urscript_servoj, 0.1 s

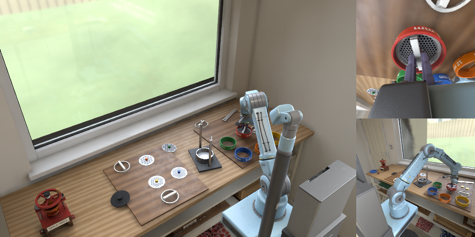R joints 21 42 -17 88 -2 61 2, 548 -293 71, 0 1 -100, -88 -48 -1, 10. Torso joints 463. Base. Camera -531 966 1241, 68 -47 -56, -57 -82 -1
servoj([0.3599, 0.7288, -0.2928, 1.5377, -0.0339, 1.0715, 0.0421])
rq_move(218)
set_torso([0.463])
set_base([0.000, 0.000, 0.0000])

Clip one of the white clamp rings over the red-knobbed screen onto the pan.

servoj([0.3423, 0.7161, -0.2965, 1.5421, -0.0393, 1.0805, 0.0547])
rq_move(254)
